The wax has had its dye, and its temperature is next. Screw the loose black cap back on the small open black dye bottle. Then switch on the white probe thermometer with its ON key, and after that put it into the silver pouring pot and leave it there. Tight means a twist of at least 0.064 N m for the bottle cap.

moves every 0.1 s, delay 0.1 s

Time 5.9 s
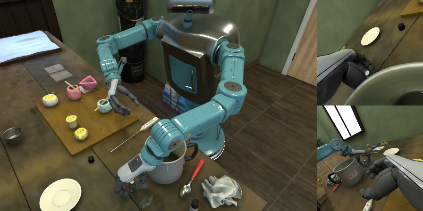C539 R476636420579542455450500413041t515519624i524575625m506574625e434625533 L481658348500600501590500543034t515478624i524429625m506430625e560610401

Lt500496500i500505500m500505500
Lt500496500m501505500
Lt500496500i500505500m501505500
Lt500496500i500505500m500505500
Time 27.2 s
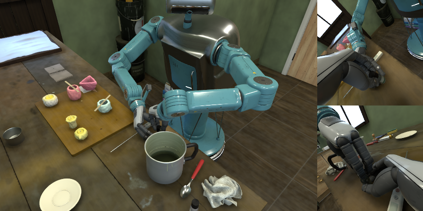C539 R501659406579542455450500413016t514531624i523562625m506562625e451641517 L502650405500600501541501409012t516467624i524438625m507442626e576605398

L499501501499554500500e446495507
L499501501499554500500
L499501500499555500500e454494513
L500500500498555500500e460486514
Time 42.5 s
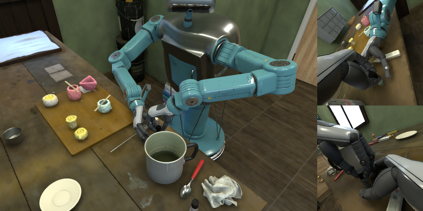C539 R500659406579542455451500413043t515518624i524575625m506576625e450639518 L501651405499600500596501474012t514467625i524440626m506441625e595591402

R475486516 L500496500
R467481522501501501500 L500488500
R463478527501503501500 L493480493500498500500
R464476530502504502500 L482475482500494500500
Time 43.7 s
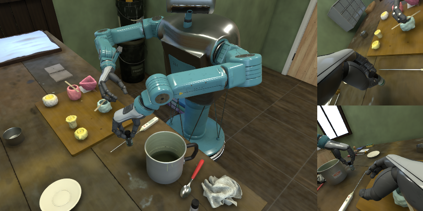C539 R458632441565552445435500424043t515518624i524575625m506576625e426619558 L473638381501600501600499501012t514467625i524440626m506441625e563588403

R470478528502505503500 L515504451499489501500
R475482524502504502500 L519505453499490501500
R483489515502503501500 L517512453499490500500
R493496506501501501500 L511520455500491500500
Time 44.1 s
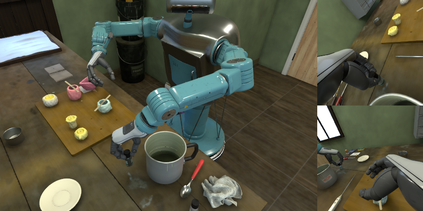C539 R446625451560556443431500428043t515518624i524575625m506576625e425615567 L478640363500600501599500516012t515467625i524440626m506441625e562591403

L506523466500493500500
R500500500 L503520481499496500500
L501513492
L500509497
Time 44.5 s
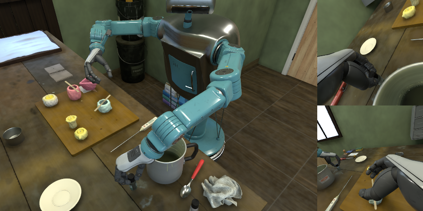C539 R444624453559557443430500429043t515518624i524575625m506576625e425614569 L481648348500600501597500525012t515467625i524440626m506441625e555600403

L499507499
hold
Lt502493498i499505498m500502499
Lt501500500i500500501m500501500
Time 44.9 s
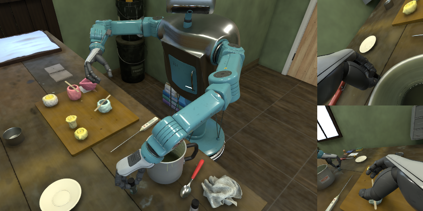C539 R444623453558557443430500429043t515518624i524575625m506576625e425614569 L481651348499600500597501526012t515467625i524440626m506441625e554601403

Lt500501500i500499500m500499500
Lt500501500i500498500m500498500
Lt500502500i500498499m500497500
Lt500502500i500497500m500497500
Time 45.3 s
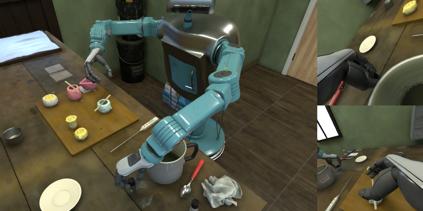C539 R444624453559557443430500429043t515518624i524575625m506576625e425614569 L481651348500600500597500526016t515470625i524438626m506440625e554601403

Lt500508499i500492499m500491500
Lt500510499i500489499m500489500
Li500492499
Lt500504500
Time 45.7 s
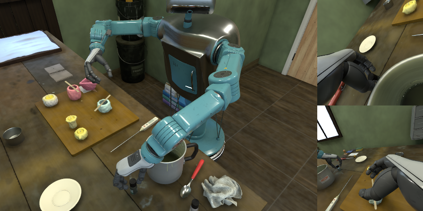C539 R444624453559557443430500429043t515518624i524575625m506576625e425614569 L481651348500600500597500526033t515477624i524429625m506430625e554601403

Rt500503500i500498500m500497500 L500497501
Rt500507499m500498500 L500487503500499500500
Rt501516497i499493499m500494499 L499479506500495500500t501499500
Rt500503500i500499500m500499500 L496482514500487499500e515472500
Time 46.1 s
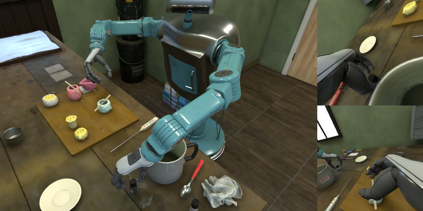C539 R444624453559557443430500429037t515522624i524573625m506574625e425614569 L481648348500600500596500527038t514480624i524427625m506427625e556598403

Rt500496501 L493489522500480499500e517465503
Re500499500 L493494529500475500500e514462507
L493496534501472500500e506464511
L492497535501471500500e496471512
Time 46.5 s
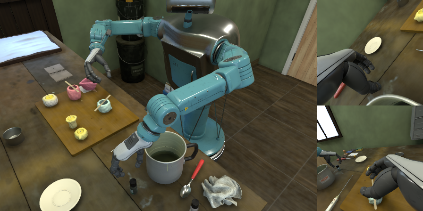C539 R444623453559557443430500429036t515522624i524572625m506573625e425614569 L479643359501600500583500555037t515479624i524427625m506427625e562582405

L492498533500470500500e492479512
L493498532500470500500e488490508
L493499532500470501500e485497506
L495500532500470501500e483503504
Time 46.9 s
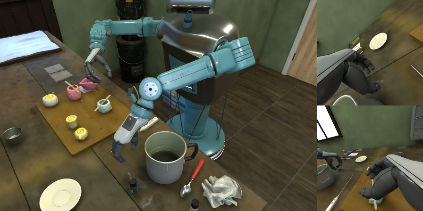C539 R444623453559557443430500429037t515521624i524572625m506573625e425614569 L476642371501600500557499582037t515479624i524427625m506427625e559577409

L498500532500470500500e481508503
L502500532501470500500e480504506
L506500532501470500500
L511500532500470500500
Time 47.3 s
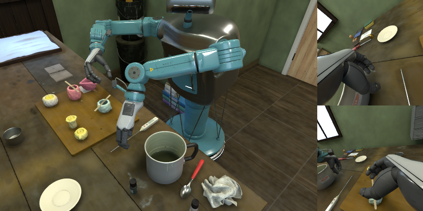C539 R444624453559557443430500429037t515521624i524572625m506573625e425614569 L475642387500600500510500599037t515479624i524427625m506427625e549578412

L515500531500470499500
L517501530500470499500
L518501529501470500500
L520506529501471500500e489496509
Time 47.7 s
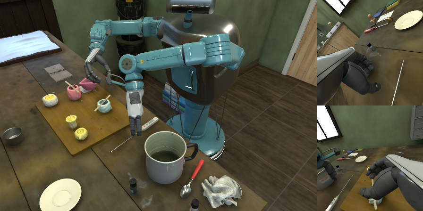C539 R444624453559557443430500429037t515521624i524572625m506573625e425614569 L482642400500600499467500594037t515479624i524427625m506427625e543576416

L522512528501471499500e489495510
L520515525500473499500e490501506
L517517519500478500500e494505501
L511514511501486500500
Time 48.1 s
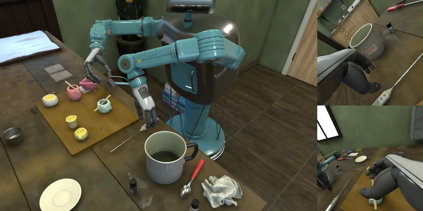C539 R444623453559557443430500429037t515521624i524572625m506573625e425614569 L490646410500600499435501576037t515479624i524427625m506427625e540575419

L505506504501493500500
L501501501
hold
hold
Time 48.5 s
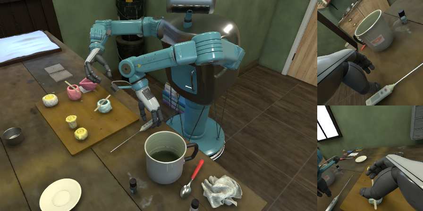C539 R444624453559557443430500429037t515521624i524572625m506573625e425614569 L493649413500600500425500567037t515479624i524427625m506427625e540576419

L499507500
L498516501501501500500
L498518501
L500514500
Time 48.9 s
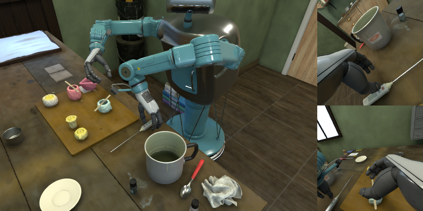C539 R444624453559557443430500429037t515521624i524572625m506573625e425614569 L492655414500600501426500567037t515479624i524427625m506427625e538579418

L500510500
L500508500
L500505500
hold
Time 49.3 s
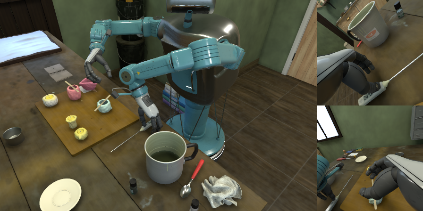C539 R444623453559557443430500429037t515521624i524572625m506573625e425613569 L492657414500600501426499567037t515479624i524427625m506427625e538581418

L500499500
L500493500
L500487505t500501501
L500484514
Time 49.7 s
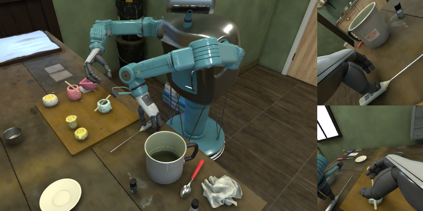C539 R444624453559557443430500429037t515521624i524572625m506573625e425614569 L492655414500600501426499567037t515479624i524427625m506427625e538579418

L500488522
L500494525e494491510
L500498519
Lt500499499
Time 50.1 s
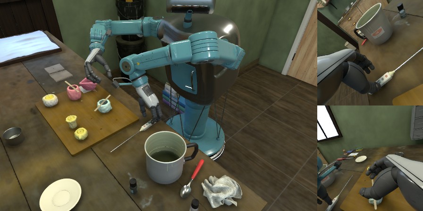C539 R444624453559557443430500429037t515521624i524572625m506573625e425614569 L492651423500600501426500567038t515480625i524427625m506427625e537576421

hold
hold
L500502500
L500509500
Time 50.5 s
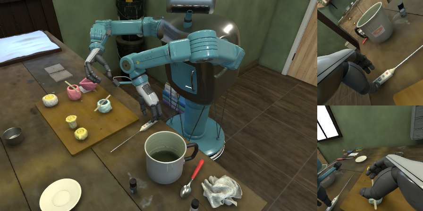C539 R444624453559557443430500429037t515521624i524572625m506573625e425614569 L492651424500600501426500567037t515479624i524427625m506427625e536576421

L501516500499499500500
L501517500
L500515500
L500513500
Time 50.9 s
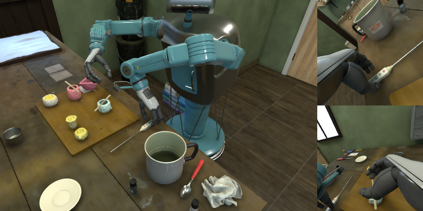C539 R444624453559557443430500429037t515521624i524572625m506573625e425614569 L492657424500600500425500567037t515479624i524427625m506427625e535579421

L500510500
L500505500
hold
hold
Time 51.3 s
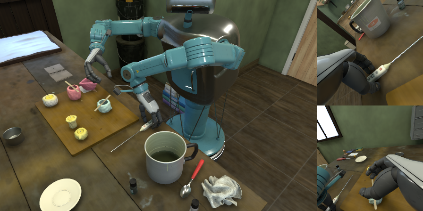C539 R444623453559557443430500429037t515521624i524572625m506573625e425614569 L492661424500600500425500567037t515479624i524427625m506427625e534581421

Lt500498500i500502500m501503500
Lt500496500i500504500m501505500
Li500504500
Lt500496500i500504500m500505500
Lt500497500i500504500m500505500
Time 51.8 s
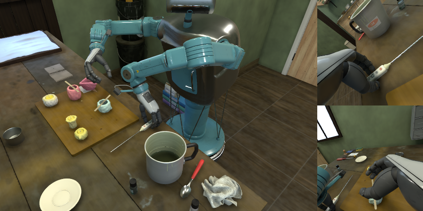C539 R444624453559557443430500429037t515521624i524572625m506573625e425614569 L492661424500600500425500567028t515475624i524431625m507433625e534581421

Lt500497500i500504500m500505500
Lt500497500i500504500m500505500
Lt500497500i500505500m500505500
Lt500497500i500505500m500505500
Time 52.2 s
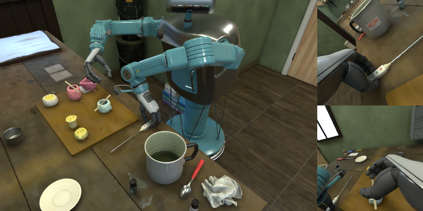C539 R444624453559557443430500429037t515521624i524572625m506573625e425614569 L492661424500600500425500567021t515472624i524435625m507438625e534581421

Lt500499500i500505500m500503500
Lt500501500i500505500m500500499
Lt500499500i499500500m500502499
Lt500491498i499502499m499505498
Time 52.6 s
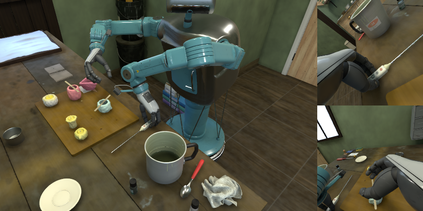C539 R444624453559557443430500429037t515521624i524572625m506573625e425614569 L492661424500600500425500567018t515473624i524440626m507440625e534581421

Lt501484496i498505498m499508497
Lt502480494i499508497m499509496
hold
Li499509497m499510496
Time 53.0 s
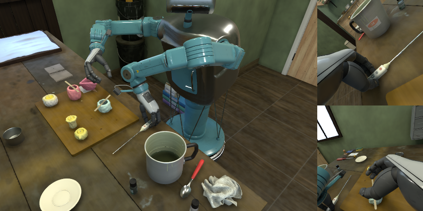C539 R444624453559557443430500429037t515521624i524572625m506573625e425614569 L492661424500600500425500567015t516470624i524440625m506441625e534581421

hold
Lt501482494i498508497
L500498500
L500486499
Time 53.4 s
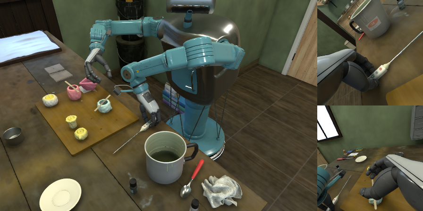C539 R444624453559557443430500429037t515521624i524572625m506573625e425614569 L492661424500600500425500567014t516470624i523440625m506441625e534581421

L502472497501501499500
L507460491503505496500
L511454484506509493500e522479497
L513452481508511492500e523479498
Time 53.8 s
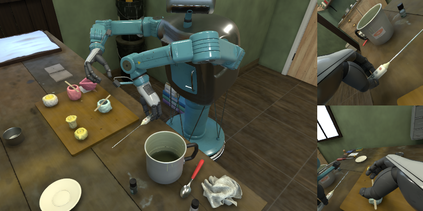C539 R444624453559557443430500429037t515521624i524572625m506573625e425614569 L495645420505600504430501572014t516470624i523440625m506441625e540574420

L514452480508511491500
L515452479507511491500
L517453478507512491500t500483495e520485500
L520456476508512491500e521480505
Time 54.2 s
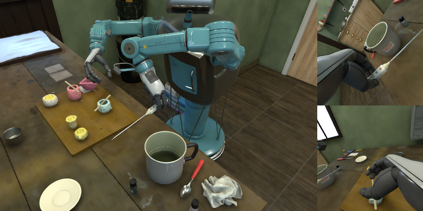C539 R444623453559557443430500429037t515521624i524572625m506573625e425614569 L502624411520597514444500583014t516470624i523440625m506441625e550567419

L522459474508512490500e517477511
L525464472507513488500e516477514
L528468470505513487500e514480513
L531472469504513486500e515486508
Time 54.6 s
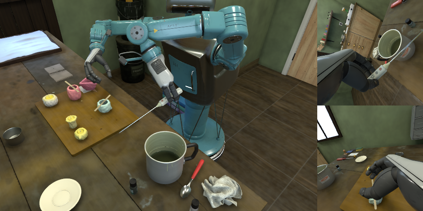C539 R444623453559557443430500429037t515521624i524572625m506573625e425614569 L514608399538590518459499591015t515470624i523440625m506441625e557557424

L533476468504513486500e516491503
L534479467505512486500e518495500
L535480467505512486500e519498497
L536480467504513486500
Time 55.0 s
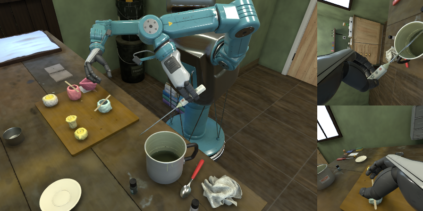C539 R444624453559557443430500429037t515521624i524572625m506573625e425614569 L529598385559579515476499597015t515470624i523440625m506441625e564555424

L535481468504512487500
L530484473504510489500
L522488479503508491500e514505493
L512493489501505495500e509505494
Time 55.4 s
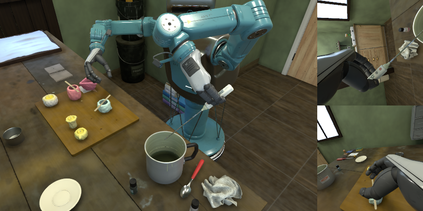C539 R444624453559557443430500429037t515521624i524572625m506573625e425614569 L543590373573568510491496599015t515470624i523440625m506441625e572556421

L504498496500502498500
Lt499482495
hold
hold
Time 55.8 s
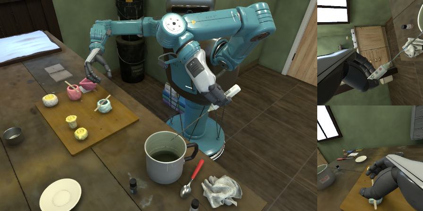C539 R444623453559557443430500429037t515521624i524572625m506573625e425614569 L544589372574567508492496600015t514470624i523441625m506441625e573557420

hold
L494512500
L488525499
L482537497500500499500e485517486
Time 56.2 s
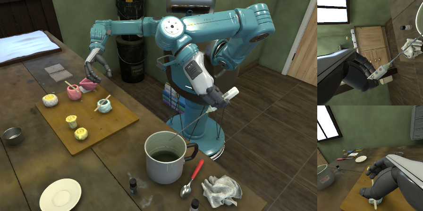C539 R444623453558557443430500429037t515521624i524572625m506573625e425614569 L541595372574567508493496600015t514470624i523441625m506441625e571558419

L478543497e480523483
L477547497e479527483
L477545498501500499500
L482535498
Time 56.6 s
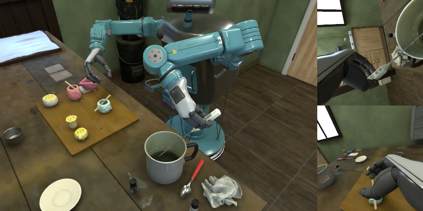C539 R444624453559557443430500429037t515521624i524572625m506573625e425614569 L532614371575565509492496600014t514470624i523441625m506441625e562569413

L487524499
L492516499
L495512499t501482494i499507498m500510495
L497506500
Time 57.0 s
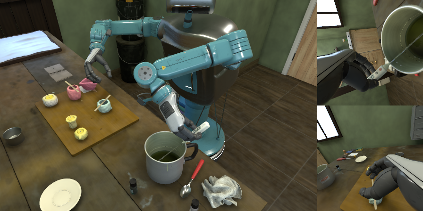C539 R444623453559557443430500429037t515521624i524572625m506573625e425614569 L528622370576565509492495600014t514470624i523441625m506441625e558573412

L499501500
L500500500
hold
Lt500487496i500505498m500508496
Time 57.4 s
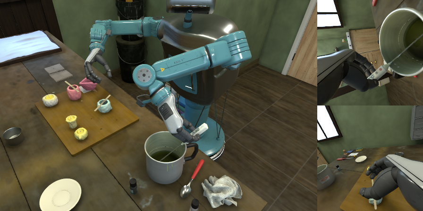C539 R444623453559557443430500429037t515521624i524572625m506573625e425614569 L527623370575565509492495600014t514470624i523440625m506441625e557573411

Lt500495499i500502500m500503499
Lt500501500i500499500m500499500
Lt500501500i499498500
Lt500501500i500498500m500498500
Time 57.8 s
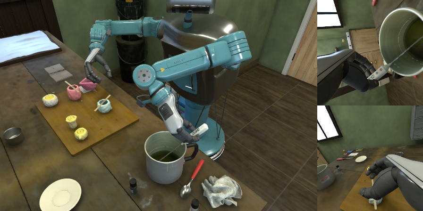C539 R444624453559557443430500429037t515521624i524572625m506573625e425614569 L527623370575565509492495600018t514472625i523439625m506439626e557573411

Lt500502500i500497500m500498500
Lt500505500i500494500m500493500
Lt500505500i500493500m500492500
Lt501502500
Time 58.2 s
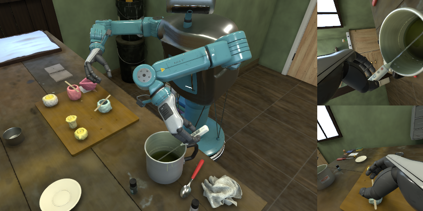C539 R444624453559557443430500429037t515521624i524572625m506573625e425614569 L527622370575565509492495600027t514476625i523434625m506434626e557573411

hold
L499499500t501500500i500498500m500498500
L495495499t500505500i500494500m500494500
L489490499
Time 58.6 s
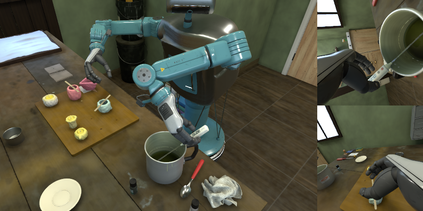C539 R444624453559557443430500429037t515521624i524572625m506573625e425614569 L527622370575565509492495600031t515476624i523430625m507430626e557573411

L482481498t500505500
L477472498
L479466498
L484464498e478494516
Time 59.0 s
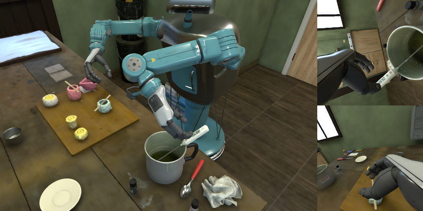C539 R444624453559557443430500429037t515521624i524572625m506573625e425614569 L518611369575565509492495600042t515482624i523425625m507425626e547573416

L489468498e481495515
R500500500 L491475499e485498513
L495486500
hold
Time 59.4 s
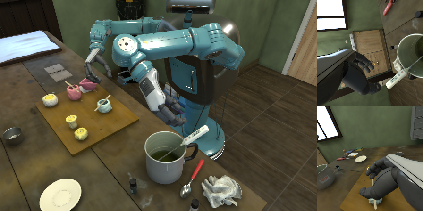C539 R444624453559557443430500429037t515521624i524572625m506573625e425614569 L514600369575565509492495600042t515482624i523425625m507425626e540571421

hold
hold
hold
hold
